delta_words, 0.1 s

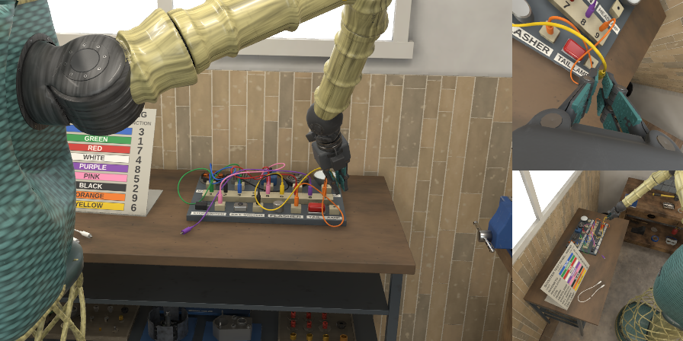R 222 645 1655, 23 88 42, 91 -34 22, 10. Base. Camera 775, 1 35 94, 100 -2 0

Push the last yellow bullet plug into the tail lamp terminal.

R right 4 down 9 away 15 tipaway 4 tipleft 8 close 10 B500500500
